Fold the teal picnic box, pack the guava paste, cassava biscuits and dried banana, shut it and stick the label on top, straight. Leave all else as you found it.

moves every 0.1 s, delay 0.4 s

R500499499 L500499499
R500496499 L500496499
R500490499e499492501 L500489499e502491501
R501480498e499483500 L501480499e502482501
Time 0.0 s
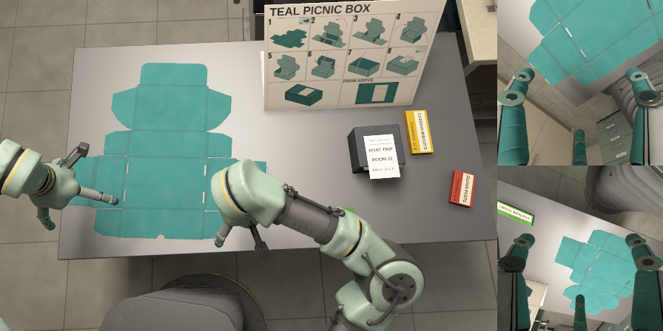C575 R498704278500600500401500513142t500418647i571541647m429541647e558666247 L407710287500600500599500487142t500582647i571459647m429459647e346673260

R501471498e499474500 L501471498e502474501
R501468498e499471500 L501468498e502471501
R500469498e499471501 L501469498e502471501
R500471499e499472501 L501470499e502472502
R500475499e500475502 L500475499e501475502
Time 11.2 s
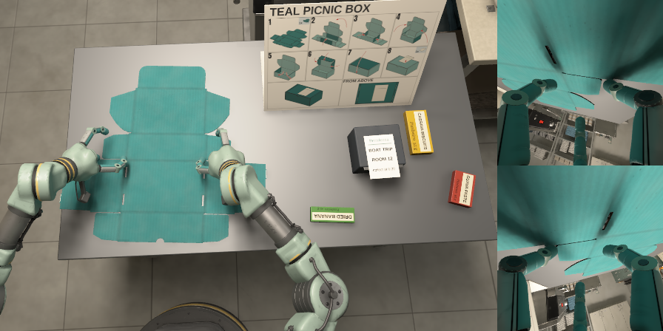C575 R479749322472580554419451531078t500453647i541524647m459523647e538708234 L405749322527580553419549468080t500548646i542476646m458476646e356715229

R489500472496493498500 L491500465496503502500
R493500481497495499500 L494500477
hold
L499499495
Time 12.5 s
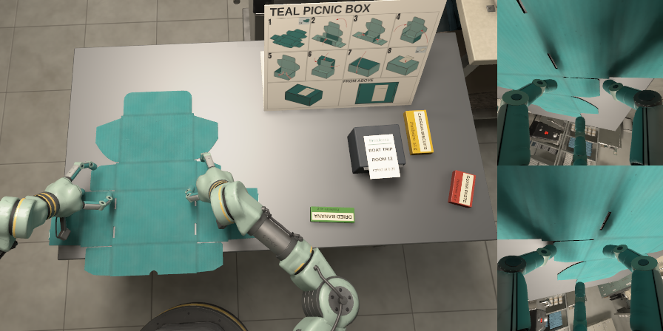C575 R474744311462582543416450522080t500451647i541524647m459523647e542706233 L401743298529585545415544471063t500541645i534481645m466481645e340712221

R512493521502504526500 L532502439493516497500t500491501i494504502m506504502
R511494521501504526500 L532501438494517497500t500488500i491505501m509506501
R511494521501503525500 L532502438494517498500t500494498i493504497m507504497
R511495521501503525500 L532502438494517497500t500482492i479512488m521512488
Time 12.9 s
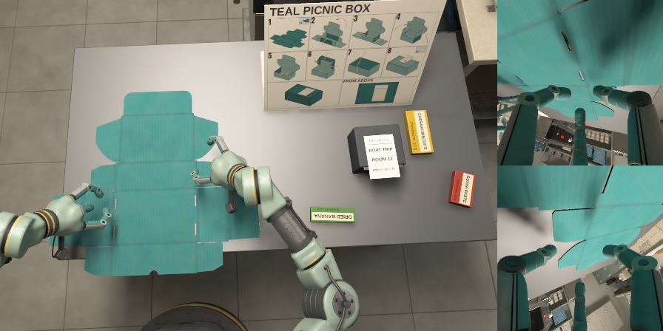C575 R477741318446571545430432523079t500452647i541524647m459524647e543712230 L410741282536586536412545481046t500533646i526485645m474485645e337714218

R511494521502503525500 L531503440494516497500t500496500i496502500m504502500
R510495520502504526500 L526510449494513498500i502499503m498499503
R510495520501504525500 L520517461496510498500t500504505i507496506m494496506
R509495519501503524500 L512516476497507499500t500492496i490506494m510506494
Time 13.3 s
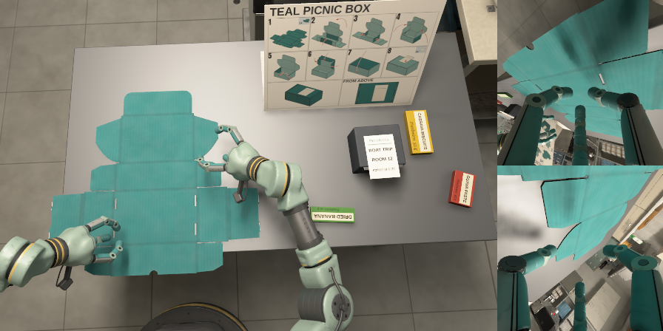C575 R481739325430553548453415525079t500452647i541524647m459524647e540718230 L420742262544587523411546494023t500520646i516491645m484491645e337716217

R509494518501503522500 Lt500499501i501500501m499500501
R505495513501502518500
hold
hold
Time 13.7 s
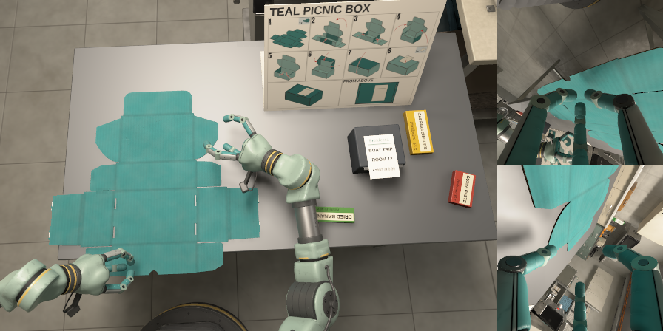C575 R484737333420531551480405525079t500452647i541524647m459524647e532720232 L429746247548587511412548504016t500516647i513492646m487492646e339721216

R500497498 Li501499500m499499500
hold
hold
hold
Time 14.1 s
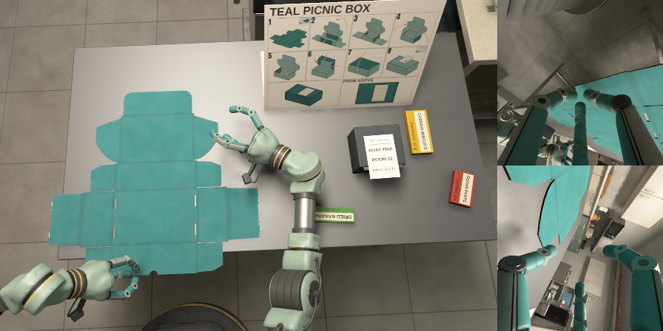C575 R486736338416515553498403525079t500452647i541524647m459524647e525716237 L429748245549587509413549506015t500515647i513493646m487493647e340722216

hold
hold
hold
L500499500
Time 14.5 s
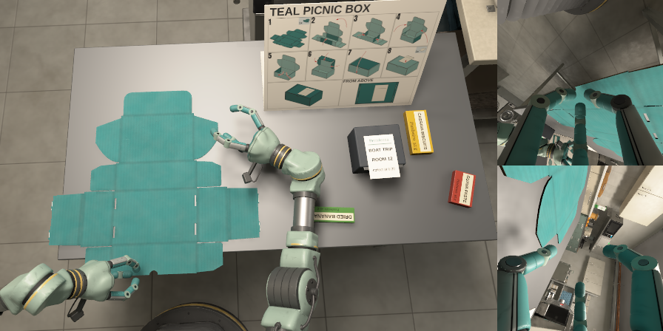C575 R486736338416515553498403525079t500452647i541524647m459524647e524715237 L429748245549587509413549506016t500516647i514492646m486492646e340722216

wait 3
R501498496500501500500 L501509501
R503499496 L503519503500501500500
R505499497 L503524503
R506499497500501500500 L502520502
L501512500
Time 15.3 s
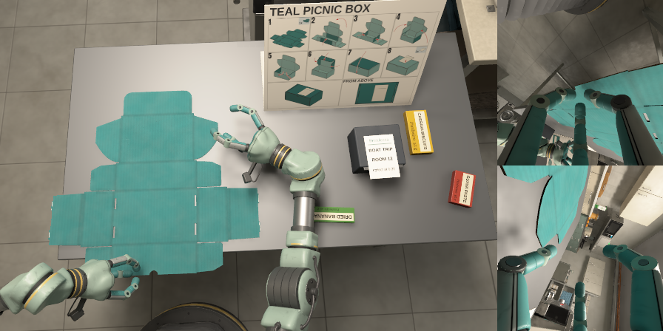C575 R486736338416515553498403525079t500452647i541524647m459524647e525716237 L430748245549587509413549506016t500516647i514492646m486492646e340722216

Lt500503500
Lt500504501
Lt500505501
L500501499t500506502
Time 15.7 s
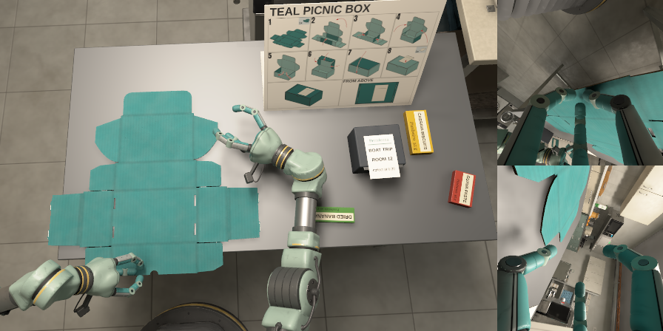C575 R488736338417515554499403525079t500452647i541524647m459524647e525715237 L430755246549587509413549507014t500513646i514492646m486492646e340726214

hold
Lt500507503
hold
R499498497 Lt500507504
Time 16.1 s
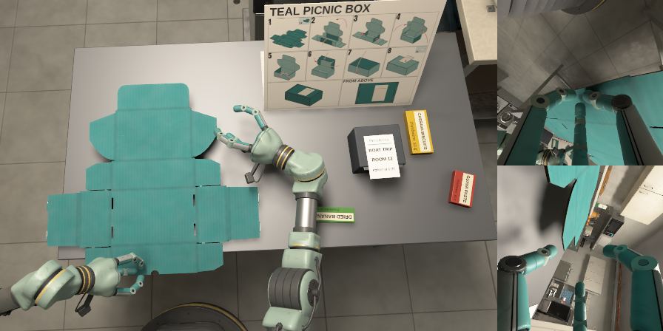C575 R488736338417515554499403525079t500452647i541524647m459524647e525715237 L430755246549587509413549507014t500513645i514492646m486492646e341726214

Lt500508504
hold
hold
Lt500507503
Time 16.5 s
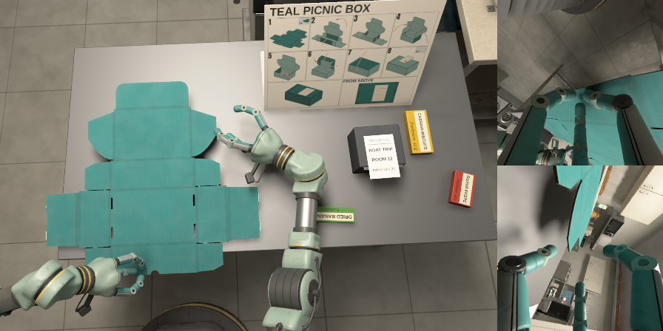C575 R488736338417515554499403525079t500452647i541524647m459524647e525715237 L431756246549587509413549507015t500514646i514492646m486492646e341726214

hold
R490497496
R479496496 Lt500507503
R470496495
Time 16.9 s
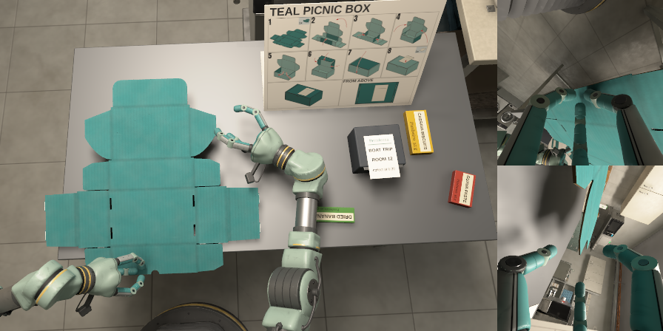C575 R488736338417515554499403525079t500452647i541524647m459524647e525715237 L431756246549587509413549507016t500515646i514492646m486492646e341726214

R466496495
R464496495
R464497495
R464498496
